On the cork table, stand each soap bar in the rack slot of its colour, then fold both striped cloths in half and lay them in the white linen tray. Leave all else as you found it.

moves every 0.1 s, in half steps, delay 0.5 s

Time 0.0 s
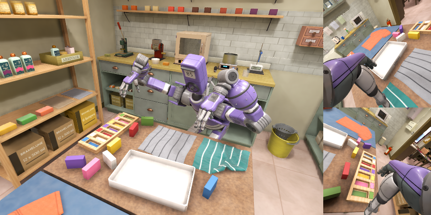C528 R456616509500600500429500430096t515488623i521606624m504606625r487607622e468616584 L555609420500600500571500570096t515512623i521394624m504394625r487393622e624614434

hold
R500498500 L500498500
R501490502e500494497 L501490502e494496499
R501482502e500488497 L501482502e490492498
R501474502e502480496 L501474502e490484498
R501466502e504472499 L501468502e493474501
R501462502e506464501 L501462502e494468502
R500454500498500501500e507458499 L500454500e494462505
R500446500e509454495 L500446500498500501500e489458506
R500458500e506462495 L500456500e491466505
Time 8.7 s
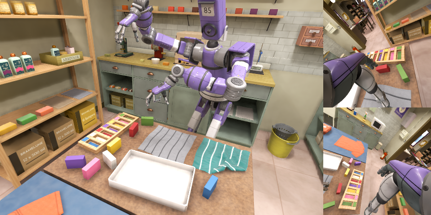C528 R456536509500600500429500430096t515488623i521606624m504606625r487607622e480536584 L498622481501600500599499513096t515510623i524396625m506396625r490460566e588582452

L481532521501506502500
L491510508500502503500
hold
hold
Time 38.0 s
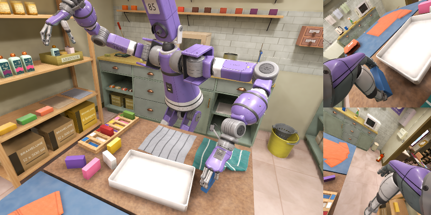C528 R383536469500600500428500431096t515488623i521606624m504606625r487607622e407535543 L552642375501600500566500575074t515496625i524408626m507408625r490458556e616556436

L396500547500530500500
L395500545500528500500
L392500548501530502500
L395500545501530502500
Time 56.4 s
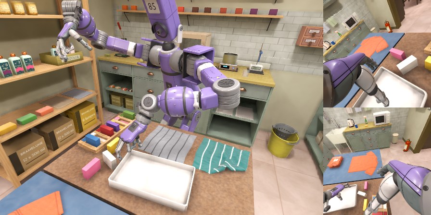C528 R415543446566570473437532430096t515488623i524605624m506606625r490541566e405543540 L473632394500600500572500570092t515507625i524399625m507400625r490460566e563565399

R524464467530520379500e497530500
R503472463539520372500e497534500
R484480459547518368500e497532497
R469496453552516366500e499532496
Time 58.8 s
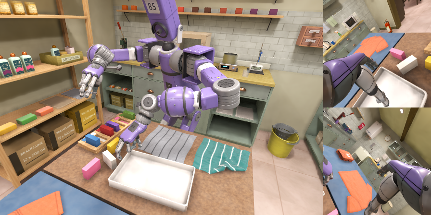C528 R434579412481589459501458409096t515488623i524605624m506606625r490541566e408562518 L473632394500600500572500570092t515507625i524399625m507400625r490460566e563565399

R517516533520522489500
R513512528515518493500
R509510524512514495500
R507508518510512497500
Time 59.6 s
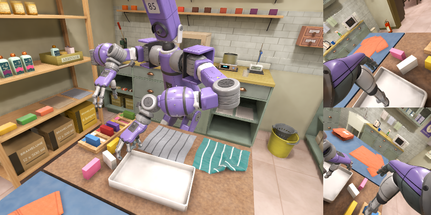C528 R444591428498600494459494409096t515488623i524605624m506606625r490541566e411561513 L473632394500600500572500570092t515507625i524399625m507400625r490460566e563565399

R500502500t500503501i500498501m500497500
R500506500t500504501i500495501m500498500
R500524500t500513504i499491503m500493501r500500498
R500544500t500504501i500498501m500497500r500499500
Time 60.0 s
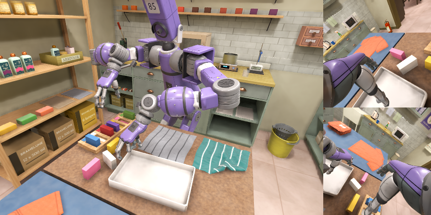C528 R445592431500600500453500412096t515488623i524605624m506606625r490541566e411560511 L473632394500600500572500570092t515507625i524399625m507400625r490460566e563565399

R500566500t500498500i500503500m500499500
R500578500r500500501
R500586500m500502500
R500586500
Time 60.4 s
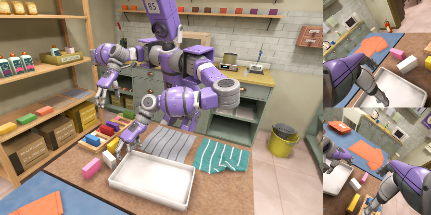C528 R445594431500600500453500412095t515493624i524600626m506603625r490541566e411562512 L473632394500600500572500570092t515507625i524399625m507400625r490460566e563565399

R500584500
R500586500
R500584500e506540511
R501582502e508536506
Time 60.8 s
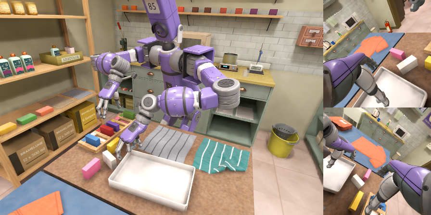C528 R445610431500600500453500412096t515491624i524603625m506602626r490540566e411571513 L473632394500600500572500570092t515507625i524399625m507400625r490460566e563565399

R501580502e511536507
R501570502
R500548500
R500526500
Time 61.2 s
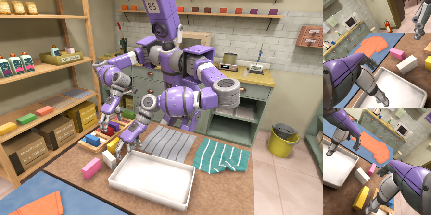C528 R445626431500600500453500412096t515491624i524603625m506603626r490540566e413579515 L473632394500600500572500570092t515507625i524399625m507400625r490460566e563565399

R500510500500500500500
hold
hold
hold
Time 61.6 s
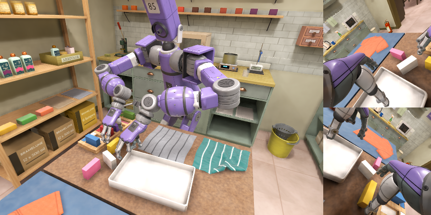C528 R446643431500600500453500412096t515491624i524603625m506603626r490540566e415588516 L473632394500600500572500570092t515507625i524399625m507400625r490460566e563565399

R500510500500502500500
R497522500
R500534500
R500538500
R500532500
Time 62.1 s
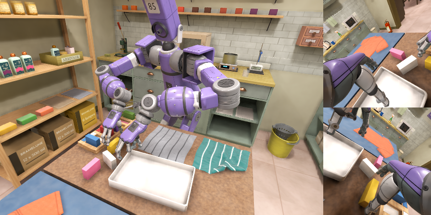C528 R446644431500600500453500412096t515491624i524603625m506603626r490540566e415589517 L473632394500600500572500570092t515507625i524399625m507400625r490460566e563565399

R499520498
R500510500
hold
hold
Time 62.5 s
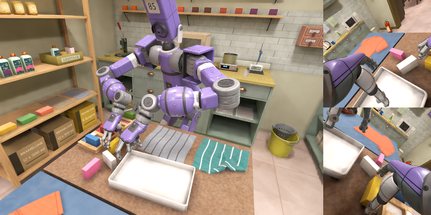C528 R446650431500600500452500412096t515491624i524603625m506603626r490540566e416591517 L473632394500600500572500570092t515507625i524399625m507400625r490460566e563565399

Rt500505501i500496501m500498500
Rt500510501i500490501m500492500
Rt500513500i500487500m500489499
Rt500511500i500490500m500489500
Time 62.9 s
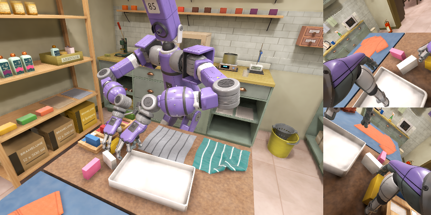C528 R445653431500600500452500412096t515491624i524603625m506603626r490540566e418594517 L473632394500600500572500570092t515507625i524399625m507400625r490460566e563565399

Rt499500500i500502500m501500500
Rt500514501i499496501m500496500r500500498
Rt501530499i499488501m500489499r500500497
Rt502538497i499482501m499482499
Rr500500497
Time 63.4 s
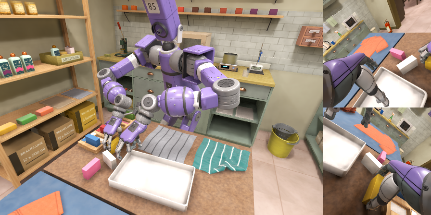C528 R445654431500600500452500412077t515501624i524592625m506593625r490540566e418594517 L473632394500600500572500570092t515507625i524399625m507400625r490460566e563565399

Rt503538494i499479499m500479497r500500497
hold
Rt502538494r500500497
hold
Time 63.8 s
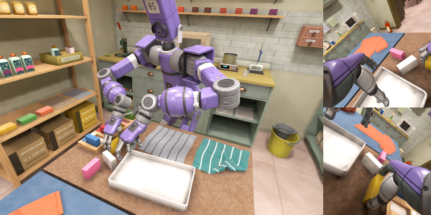C528 R445653431500600500452500412075t515504625i523593626m506594625r490540564e418594517 L473632394500600500572500570092t515507625i524399625m507400625r490460566e563565399

hold
R501488502m499481498r500501497
R499474506500496500500e487480503
R497448518500482500500
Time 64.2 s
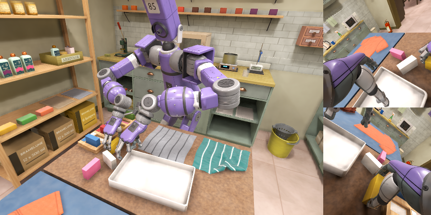C528 R445653431500600500452500412074t515503625i524592626m507593625r490540560e418594517 L473632394500600500572500570092t515507625i524399625m507400625r490460566e563565399

R496426532502470499500i499481500r500501499
R494416546500458500500
R495422556500450500500
R496444561499446498500e467440576
R494470559502444499500
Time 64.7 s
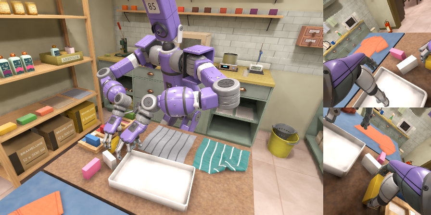C528 R445650432500600500454500411074t515503625i524592625m506593625r490541557e415590519 L473632393500600500572500570092t515507625i524399625m507400625r490460566e563565399

R493490560502444499500
R493496560502444499500
R493498560502446499500
R494500559502446499500
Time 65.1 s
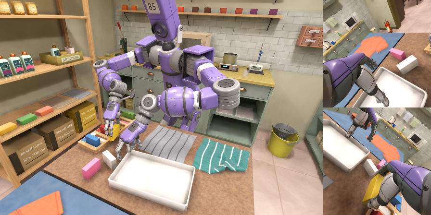C528 R444635441500600500480500402074t515504625i524592626m506593625r490542556e408581529 L473632394500600500572500570092t515507625i524399625m507400625r490460566e563565399

R493500558499446498500
R494500559499446498500
R493500560500446500500
R493500560502446499500
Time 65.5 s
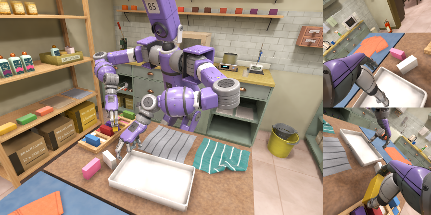C528 R443631455500600501526501403074t515504625i524592626m506593625r490542556e404571547 L473632394500600500572500570092t515507625i524399625m507400625r490460566e563565399

R495504556502448499500
R496510552502450499500e503500516
R497514537500466500500e502502509
R497514521500480500500e501504504
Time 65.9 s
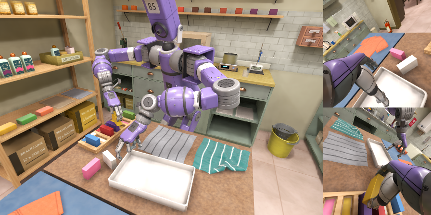C528 R442631466500600500557500418074t515504625i524592626m506593625r490542556e405569554 L473632394500600500572500570092t515507625i524399625m507400625r490460566e563565399

Re500504500
R500502503
hold
hold
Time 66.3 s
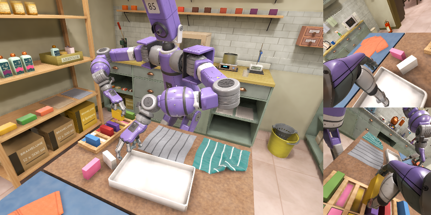C528 R441632479500600500583500445074t515504625i524592626m506593625r490542556e406569560 L473632394500600500572500570092t515507625i524399625m507400625r490460566e563565399

R500512500
R498526501
R498538501
R498544501
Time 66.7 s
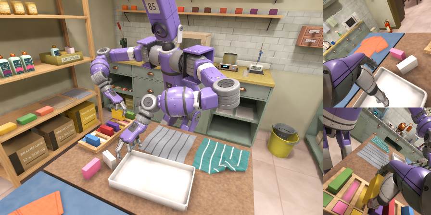C528 R441634481500600500588500453074t515504625i524592626m506593625r490542556e406570560 L473632394500600500572500570092t515507625i524399625m507400625r490460566e563565399

R498542501500502500500
R498534501
R498528501
R500522500e499502493
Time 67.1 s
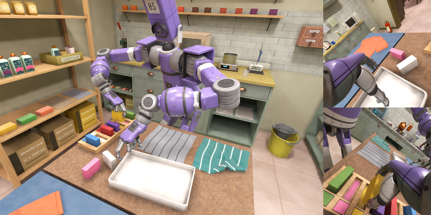C528 R440638482500600500588500452074t515504625i524592626m506593625r490542556e406571560 L473632394500600500572500570092t515507625i524399625m507400625r490460566e563565399

R500516500
R500510500
R501506502
hold
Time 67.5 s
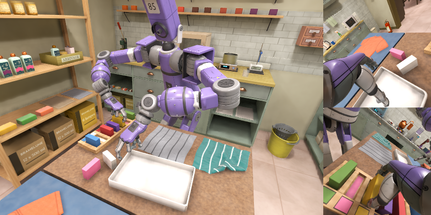C528 R440647482501600500588500452074t515504625i524592626m506593625r490542556e406575559 L473632394500600500572500570092t515507625i524399625m507400625r490460566e563565399

hold
R500500500t501529498i499485501m500485499r500501500
Rt500510500i500495500m500495500r500501500
Rt500499500i500501500m500501500r500499500
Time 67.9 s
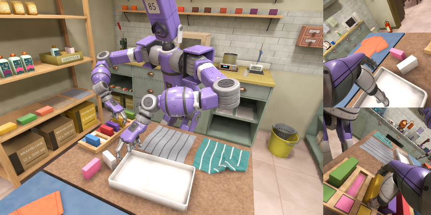C528 R440650482500600500588500452074t515504625i524592626m506593625r490542556e406575558 L473632393500600500572500570092t515507625i524399625m507400625r490460566e563565399

Rt500499500i500501500m500501500r500499500
Rt500499500i500502500m500502500
Rt500499500i500502500m500502500
Rt500496500i500504500m500504500r500500502
Rt500495500r500499505
Rr500498506
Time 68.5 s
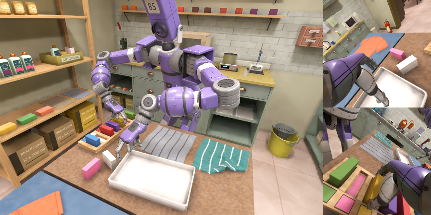C528 R440650482500600500588500452078t515501625i524593625m506594625r490542556e406576558 L473632394500600500572500570092t515507625i524399625m507400625r490460566e563565399

Rr500498506
R500498500t500497500i500503500m500503500r500499505
R500488500t500496500i500504500m500504500
R499476498
R501460494r500500501
R503450482500502500500
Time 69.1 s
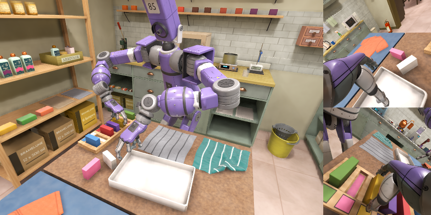C528 R440650482500600500588500452088t515496625i524598625m507598625r490540561e406576558 L473632394500600500572500570092t515507625i524399625m507400625r490460566e563565399

R505462452500504500500
R505484421500508500500
R506496397500512500500e494504409
R508500387500512500500
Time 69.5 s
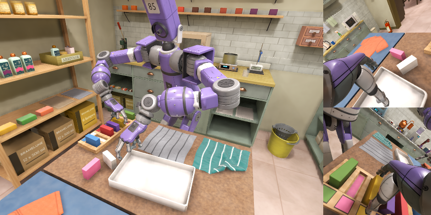C528 R440646482500600500588500452095t515492624i524603625m507602625r490540565e406574559 L473632394500600500572500570092t515507625i524399625m507400625r490460566e563565399

R510500383500512500500
R510500383500512500500
R510502383498514501500
R508502381498514501500e532502398
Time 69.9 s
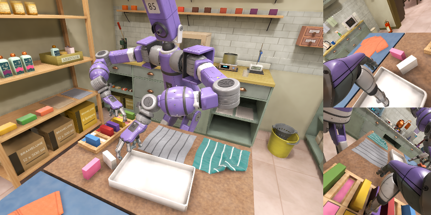C528 R441640469500600500585500448096t515492624i524602625m507602625r490540566e405573546 L473632394500600500572500570092t515507625i524399625m507400625r490460566e563565399

R508500384498512501500
R507500386498512501500
R509510391498512501500
R508518400498512501500
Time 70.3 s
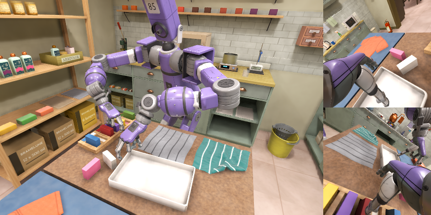C528 R443640448501600501581500441096t515492624i524602625m507602625r490540566e407575529 L473632394500600500572500570092t515507625i524399625m507400625r490460566e563565399

R504520427498508501500
R502520459
R500512484497502503500
R499504496
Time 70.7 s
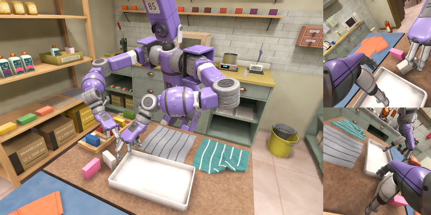C528 R445640419501600501574500433096t515492624i524602625m507602625r490540566e419577502 L473632393500600500572500570092t515507625i524399625m507400625r490460566e563565399

hold
hold
Rt500498500i500501500m500502500
hold
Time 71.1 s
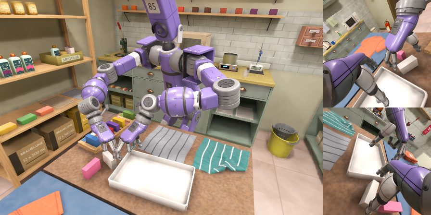C528 R446644406501600501571500430096t515492624i524602625m507602625r490540566e429580492 L473632393500600500572500570092t515507625i524399625m507400625r490460566e563565399

R498502501m500501500
R497512503
R494522505500502500500
R495532504
R497540503t500502501i500499500m500498500
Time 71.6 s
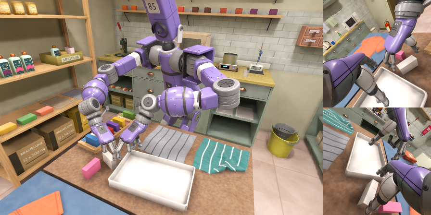C528 R446644406500600500571500429096t515491624i524603625m507603625r490540566e428580492 L473632393500600500572500570092t515507625i524399625m507400625r490460566e563565399

R500534500t500507502i499500500e514512491
R500522500t500502501i500501500e509506492
R500510500t500505501m500498500e502502496
Rt500507501i500499500m500496500r500501498e499502498
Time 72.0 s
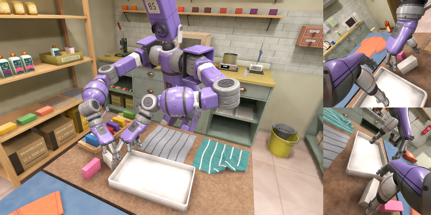C528 R445647406500600500570500429096t515490624i524602626m507604625r490540566e429583493 L473632394500600500572500570092t515507625i524399625m507400625r490460566e563565399

Rt500509502i500497501m500495501r500500497
Rt500499499i500499500m500498500r500500501
Ri500495499m500494500
Rt500493498i500503499m500489499
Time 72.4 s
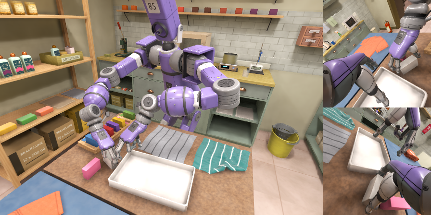C528 R445654407500600500570500429093t515494625i524601626m507602625r490540566e431585492 L473632393500600500572500570092t515507625i524399625m507400625r490460566e563565399

Rt500510502i500497501m500493500r500501499
Rt501530500i499489501m500488499r500500497
Rt502544497i499478502m499484498
Rt502538496i499482501m499479497r500500497
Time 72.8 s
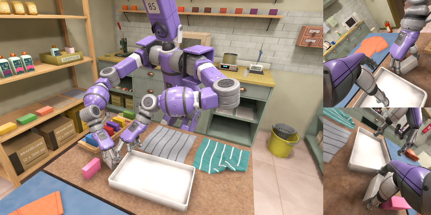C528 R445654407500600500570500429085t515499626i524600626m506598626r490540565e431585492 L473632394500600500572500570092t515507625i524399625m507400625r490460566e563565399

Rm499476497r500500497
Rt501535496
Rm500477496r500500497
Rt500536496
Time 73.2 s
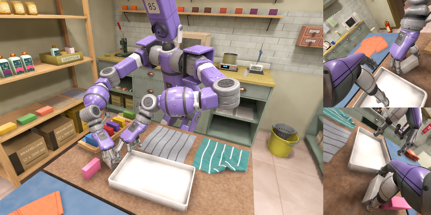C528 R445654407500600500570500429079t515501626i523597627m506592625r490540565e431585492 L473632394500600500572500570092t515507625i524399625m507400625r490460566e563565399

hold
Ri500487501r500501497
R500498500
R500488500
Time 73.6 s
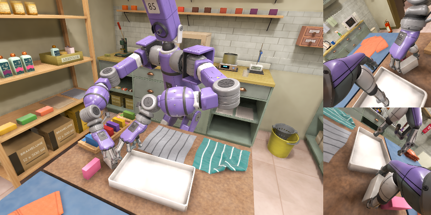C528 R445654407500600500570500429074t516503625i523592627m506591625r490540560e431585492 L473632394500600500572500570092t515507625i524399625m507400625r490460566e563565399

R498474501m499478497r500501499
R492450512500498500500
R485426528502494499500
R470416551502488499500
R459424573500484500500e439458564
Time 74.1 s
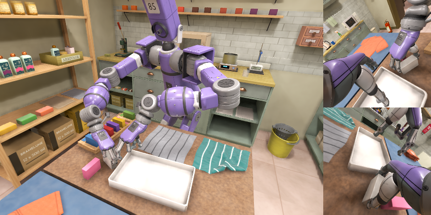C528 R445654407500600500570500429074t515502625i523592627m507591625r490541557e431585492 L473632394500600500572500570092t515507625i524399625m507400625r490460566e563565399

R454448582500484500500e445470571
R451470588502482499500e456484573
R452490584502482499500e465496568
R451498585502482499500e471500568
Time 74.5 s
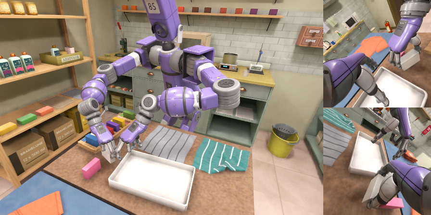C528 R443644409500600500572500430074t515502625i523592627m506591625r490542556e425579496 L473632393500600500572500570092t515507625i524399625m507400625r490460566e563565399

R452506584502482499500e477504563
R456508575500484500500e483502555
R471514553502488499500
R485512528
